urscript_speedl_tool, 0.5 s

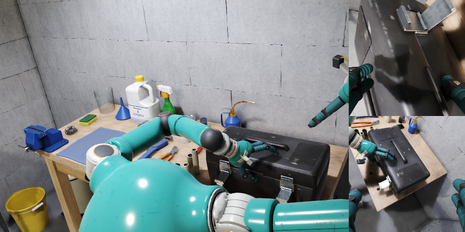R 359 373 745, -11 73 67, 86 -27 44, 126, tips 0 -75 146, 12 74 147, -12 74 147. L 226 656 933, 73 64 23, -61 77 -19, 96, tips 0 57 145, 12 -56 146, -12 -56 146. Camera 813, -5 42 90, 99 12 0

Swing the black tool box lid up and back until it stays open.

speedl(in_tool([0.000, 0.000, 0.000, 0.00, 0.00, 0.00]), a=5) # right
rq_move(0) # right
set_thumb([0.000, 0.000, 0.000]) # right
set_index([0.000, 0.000, 0.000]) # right
set_middle([0.000, 0.000, 0.000]) # right
speedl(in_tool([0.000, -0.001, 0.001, 0.00, 0.00, 0.00]), a=5) # left
rq_move(60) # left
set_thumb([0.000, 0.000, 0.000]) # left
set_index([0.000, 0.000, 0.000]) # left
set_middle([0.000, 0.000, 0.000]) # left
